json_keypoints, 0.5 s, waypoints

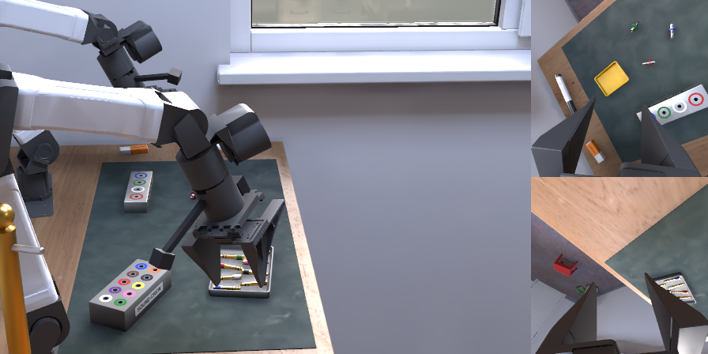R 348 -296 125, 40 1 -92, -68 67 -29, 75. L 335 298 111, 43 -7 -90, -74 -60 -31, 72. Camera 135 -1302 767, 22 88 -43, 97 -24 1
{"right": {"points": [300.3, -296.9, 235.3, 380.6, -328.2, 139.2, 316.0, -264.4, 111.4]}, "left": {"points": [283.7, 306.7, 219.2, 301.2, 271.0, 97.0, 369.5, 325.7, 125.4]}}

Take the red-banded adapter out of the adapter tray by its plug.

{"left": {"points": [303.2, 219.9, 215.4, 312.7, 193.4, 91.2, 388.8, 218.2, 121.1]}}
